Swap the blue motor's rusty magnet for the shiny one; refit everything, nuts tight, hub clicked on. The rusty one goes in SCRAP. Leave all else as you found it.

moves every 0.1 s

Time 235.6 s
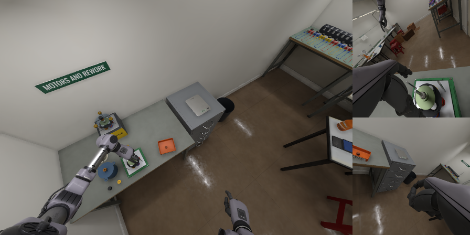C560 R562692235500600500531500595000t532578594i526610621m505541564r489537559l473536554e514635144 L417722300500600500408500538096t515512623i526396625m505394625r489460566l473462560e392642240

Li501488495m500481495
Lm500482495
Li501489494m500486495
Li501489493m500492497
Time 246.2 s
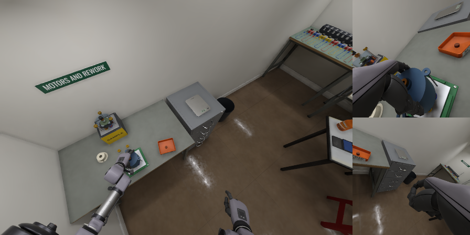C560 R562692235500600500531500595000t532578594i526610621m505541564r489537559l473536554e513635144 L418728296501600499507499400096t515495626i528379617m505378623r489460566l473462560e407645199

L500513500
L500511500
L499509501
L499507501
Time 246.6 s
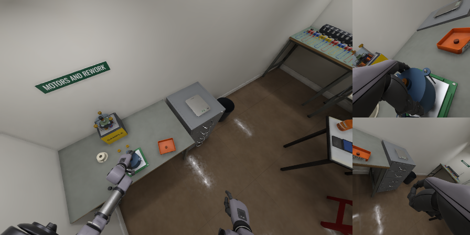C560 R562692234500600500531500595000t532578594i526610621m505541564r489537559l473536554e513635144 L418733296501600499507499400096t515495626i528379617m505378623r489460566l473462560e409646201

L500503501
hold
hold
Lt506503501i500497498m500493497
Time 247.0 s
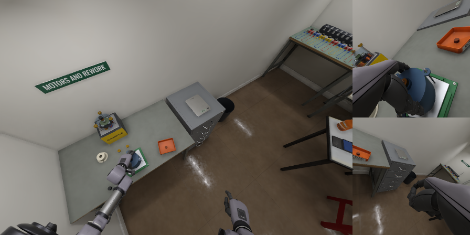C560 R562692235500600500531500595000t532578594i526610621m505541564r489537559l473536554e514635144 L418734296501600500507500400096t515496626i528379617m505378623r489460566l473462560e410647201

Lt509501501m500491496
Lt509502501i500497498m500491496
L500501500t505511497i500496497
Lt498519495i501496497m500501501
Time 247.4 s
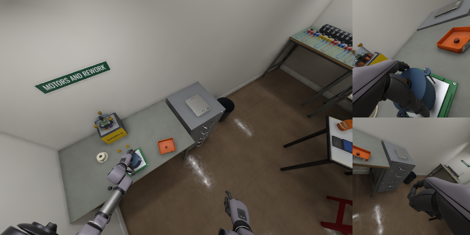C560 R562692235500600500531500595000t532578594i526610621m505541564r489537559l473536554e514635144 L418734296501600500507500400096t524505625i528375614m505369619r489460566l473462560e410647201

Lt494512497i501495496m500502501
Lt493504499m500501500
Lt496498500
Lt498497501
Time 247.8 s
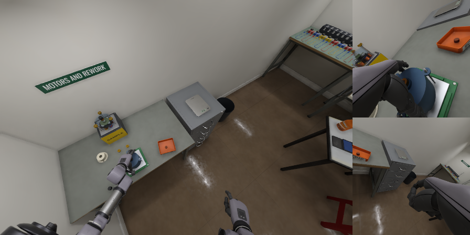C560 R562692235500600500531500595000t532578594i526610621m505541564r489537559l473536554e514635144 L418734296501600500507500400096t517512623i529371610m505370620r489460566l473462560e410647201

Li500500501
hold
Li500499500
L500499500
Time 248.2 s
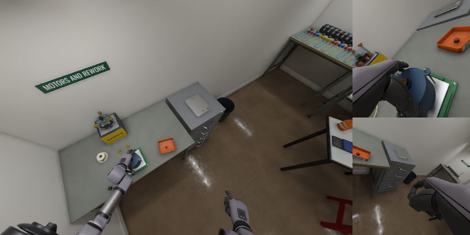C560 R562692235500600500531500595000t532578594i526610621m505541564r489537559l473536554e514635144 L418734296501600500507500400096t517510624i529370611m505370620r489460566l473462560e410647201

L500493500
L500485500
L500476500
L500472500i500499499
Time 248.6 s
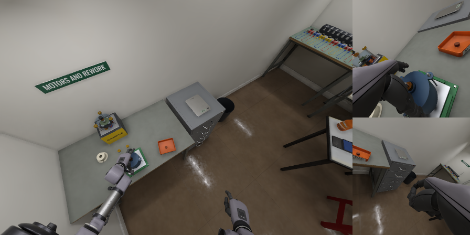C560 R562692235500600500531500595000t532578594i526610621m505541564r489537559l473536554e514635144 L418727296501600500507500400096t517510624i529371611m505370620r489460566l473462560e408645199

L500475500
L500481500i500499499
L500491500
hold
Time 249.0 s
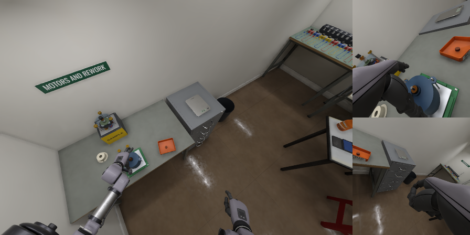C560 R562692235500600500531500595000t532578594i526610621m505541564r489537559l473536554e514635144 L418720296501600500507500400096t517510624i528373613m505370620r489460566l473462560e405643197

hold
L498496498500494500500t498499500i499510506m500525505
L495492494500486500500t498495501i497527513m500529506
L490491485500477500500t499492500i497527510m500525503
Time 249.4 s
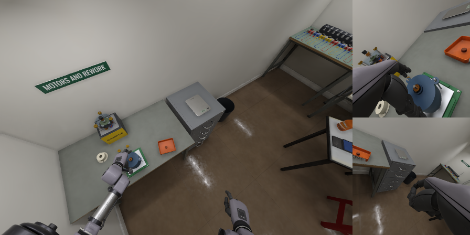C560 R562692235500600500531500595000t532578594i526610621m505541564r489537559l473536554e514635144 L416718294501600500519500402096t515507624i526394624m505396625r489460566l473462560e405643196

L483493477499468500500t500490500i498518504m500514500
L476496468500460500500t500490500i499510500m500511500
L472498463500454501500t500490500i499508499m500510500
L471502460500452501500t500490500i499509500m500510500
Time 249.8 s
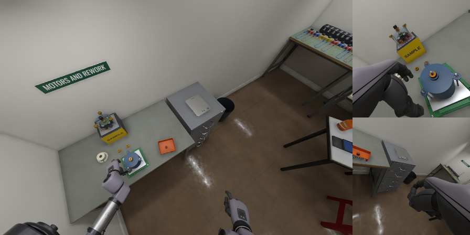C560 R562692235500600500531500595000t532578594i526610621m505541564r489537559l473536554e514635144 L408717283501600500564499423071t515495625i525409625m505409625r489460566l473462560e408641188

L472506462500451501500t500489500i499510500m500510500
L475513467499452501500t500489500i499510500m500511500
L479520472499451500500t500490500i499510500m500511500
L486528481499452500500t500492500i499510500m500510500
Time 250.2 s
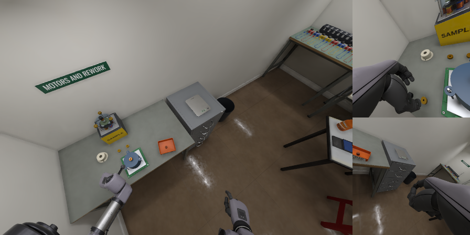C560 R562692235500600500531500595000t532578594i526610621m505541564r489537559l473536554e514635144 L397722268501600501599499490042t515481625i523423625m505424625r489460566l473462560e410642189

L490535487499452501500t500498500i500505500m500505500
L495537494499458501500t500498500i500504500m500503500
L498533498499467500500t500490498i500506499m500505499r500500499l500500499
L499525499499476500500t499500500i500501500m500501500r500499500l500499500
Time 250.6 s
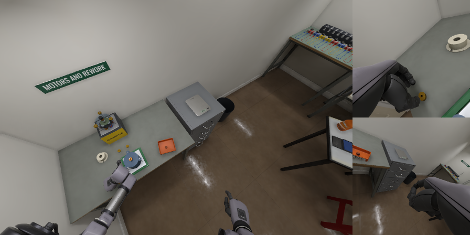C560 R562692235500600500531500595000t532578594i526610621m505541564r489537559l473536554e513635144 L394737265500600501590499544028t515474624i522431625m505431625r489460566l473462559e414649203

L500516500499485500500t500495499i500503499m500503499l500500499
L500508499499492500500t500504501i500499501m500498501r500500501l500500501
L500503500
hold
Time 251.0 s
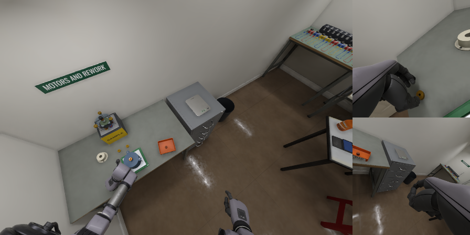C560 R562692235500600500531500595000t532578594i526610621m505541564r489537559l473536554e514635144 L394740265500600500585500553033t515477625i523430626m505429626r489460566l473462560e415650209

Lt500501500
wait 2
L500507500
L500514500
L500519500
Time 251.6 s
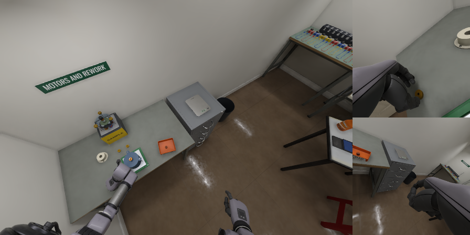C560 R562692235500600500531500595000t532578594i526610621m505541564r489537559l473536554e514635144 L394742265500600500585500553033t515477624i523430626m505429626r489460566l473462560e416651210

L500521500
L500517500
L500512500
L500506500
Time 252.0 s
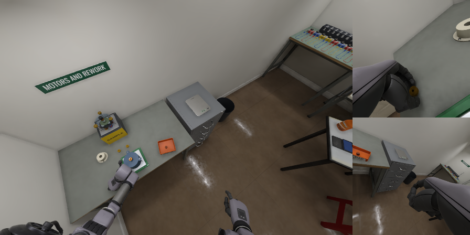C560 R562692235500600500531500595000t532578594i526610621m505541564r489537559l473536554e513635144 L394749265500600500585500553033t515477624i523430626m505429626r489460566l473462560e419652214

hold
hold
hold
Lt500496500i499506500m500504500
Lt500495500i499507500m500506500
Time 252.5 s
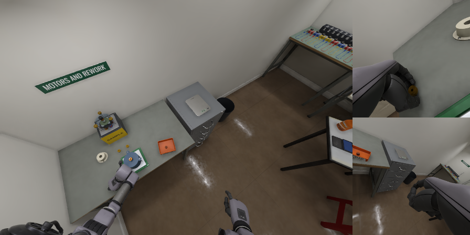C560 R562692235500600500531500595000t532578594i526610621m505541564r489537559l473536554e514635144 L395750265500600500585500553031t515476624i522431626m505430626r489460566l473462560e419652215

Lt500495500i499507500m500506500
Lt500495500i499508499m500506500
Lt500496500i499508499m500506500
Lt500501500i500502500m500506500
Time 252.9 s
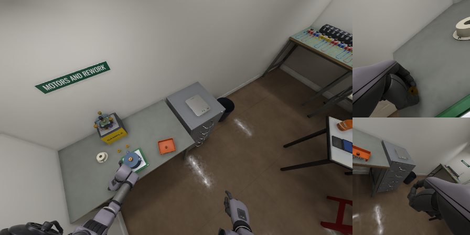C560 R562692235500600500531500595000t532578594i526610621m505541564r489537559l473536554e514635144 L394750265500600500585500553019t515473625i522439626m505438626r489460566l473462560e419652215

Lt500494499i500504499m500502499r500500499l500500499
Lt501485496i499507497m500504497r500500497l500500498
Lt502481495i499508497m500505497l500500497
Lm500506497r500500497
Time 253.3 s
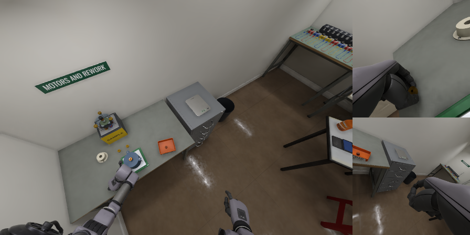C560 R562692235500600500531500595000t532578594i526610621m505541564r489537559l473536554e514635144 L394750265500600500585500553017t515471624i522439626m505438625r489460564l473462557e419652215

Li499510497m500507497r500500497l500500498
Lr500500497l500500498
Lr500500497l500500498
hold
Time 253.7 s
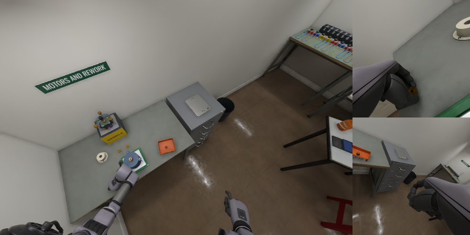C560 R562692235500600500531500595000t532578594i526610621m505541564r489537559l473536554e514635144 L394750265500600500585500553017t515471625i522440626m505439625r489460560l473462555e419652215

L500495500r500499497l500499498
L500489500
L499479500500499500500
L499467500500497500500r500499498l500499498
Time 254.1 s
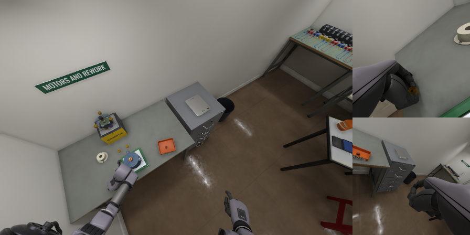C560 R562692235500600500531500595000t532578594i526610621m505541564r489537559l473536554e514635144 L394744265500600500584500554017t515471625i522440626m505439625r488459557l473461553e417651212

L501456503500496500500t502482495m500508497
L505449507500495500500t502480494i499511497r500499499l500499498
L512451518500493499500t502478493i499512496m500509496r500499500
L520459531500492500500t502477492i499513495m500510496r500499500
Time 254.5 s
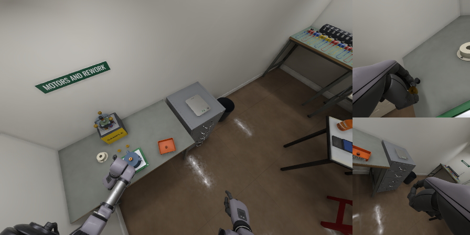C560 R562692234500600500531500595000t532578594i526610621m505541564r489537559l473536554e514635144 L396726268500600501581500559016t515471625i522440626m505439625r488458556l472460551e412649207

L526474539500493500500
L528487540499495500500
L521497531499496500500
L515500522
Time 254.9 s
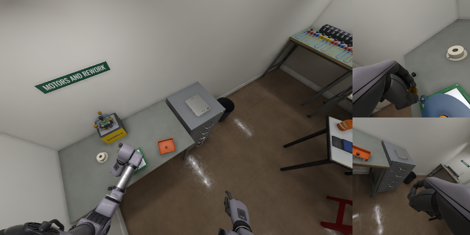C560 R562692235500600500531500595000t532578594i526610621m505541564r489537559l473536554e513635144 L407719284500600500575500566016t514470624i522440626m505438625r488457556l472460551e420653221

L509500513t503484495i499510497m500508497
L504500505500499500500
hold
Lm500507497
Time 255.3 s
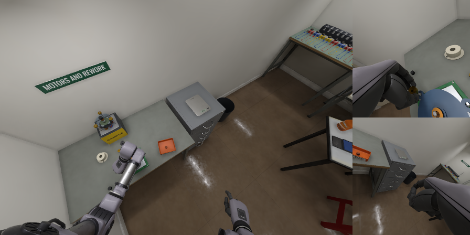C560 R562692235500600500531500595000t532578594i526610621m505541564r489537559l473536554e513635144 L409719286500600500574500567017t516471624i522439626m505439625r488457556l472460551e423653225

hold
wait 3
L498506500
L497512499
L498514499t501484495
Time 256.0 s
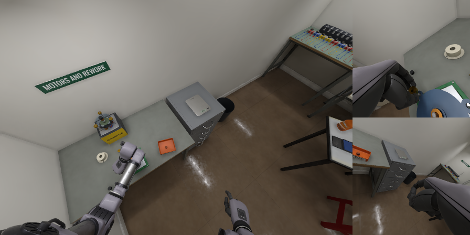C560 R562692235500600500531500595000t532578594i526610621m505541564r489537559l473536554e514635144 L408722286500600500574500567017t516471624i522439626m505439625r488457556l472460551e423653225

L500511499
L500509500
L500507500
L500504501
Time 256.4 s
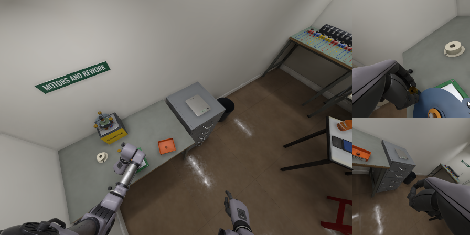C560 R562692235500600500531500595000t532578594i526610621m505541564r489537559l473536554e513635144 L408726286500600500574500567017t515471624i522439626m505439625r488457556l472460551e423653226

hold
hold
L500502500
L501503501t501485496i499510497
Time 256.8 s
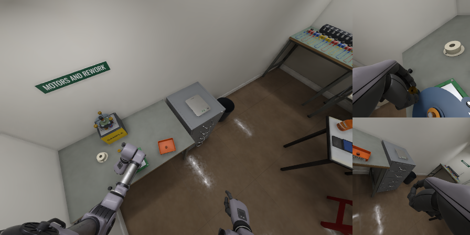C560 R562692235500600500531500595000t532578594i526610621m505541564r489537559l473536554e514635144 L408727286500600500574500567017t515471624i522439626m505438625r488457556l472460551e424653226

L501503501t501486496i499509497
L501502501501501500500m500507498
L501501501501505500500t502485495i499510496m500507497
L501500501500511500500t502483495i499511496m500508496
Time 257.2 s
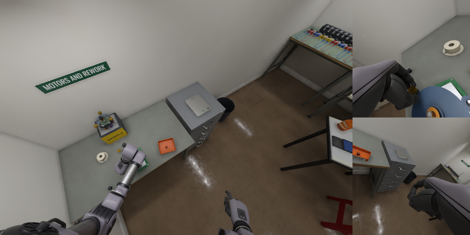C560 R562692234500600500531500595000t532578594i526610621m505541564r489537559l473536554e514635144 L408727286500600500576500565017t514470624i522439626m505438626r488457556l472460551e424654226

L501500501500521500500t502482495i499512496m500509496
L501500501500531499500
L501500501500542499500
L501501501501551500500t502485495i499511496
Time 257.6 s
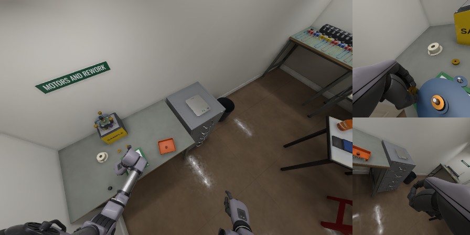C560 R562692235500600500531500595000t532578594i526610621m505541564r489537559l473536554e514635144 L408727286501600499596499529016t515470624i522439626m505438625r488457556l472460551e426653217

L501500500501556500500t502486496i499510497m500507497
L501500500501556500500t502484495m500508497
L501500500501556500500t502482495i499511497m500509497
L501500500501555500500i499511496
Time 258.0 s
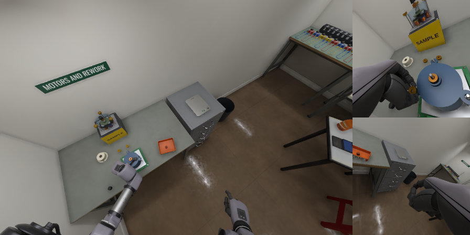C560 R562692234500600500531500595000t532578594i526610621m505541564r489537559l473536554e514635144 L409727286500600499588500452016t515471624i522440626m505438625r488457556l472460551e419649199

L500500499500557500500m500508497
L500501499500555499500
L500501499500552499500
L499500499500548499500
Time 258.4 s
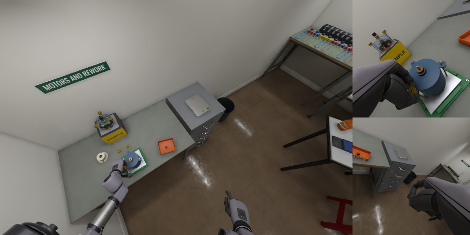C560 R562692235500600500531500595000t532578594i526610621m505541564r489537559l473536554e514635144 L409728286499600499528499404016t515471625i522440626m505439625r488457556l472460551e404641192

L499500499500545499500
L498501499500541499500
L498501500500540499500
L498501500499539500500
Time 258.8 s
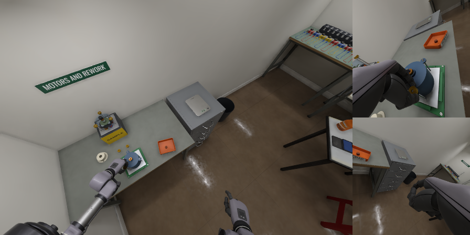C560 R562692235500600500531500595000t532578594i526610621m505541564r489537559l473536554e514635144 L409728286499600500474500403016t516471625i522440626m505439625r488457556l472460551e390635196

L498501500499540500500
L498501500499542500500
L498500500499546499500
L498500500498549499500t499482494
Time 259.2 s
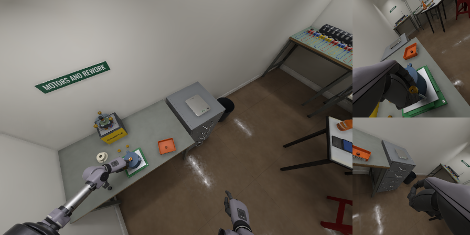C560 R562692234500600500531500595000t532578594i526610621m505541564r489537559l473536554e514635144 L409728286499600501420499440016t517471625i522439626m505439625r488457556l472460551e378630209

L498500500498552499500
L498500501498556499500
L498500501499557499500
L499500502499557500500
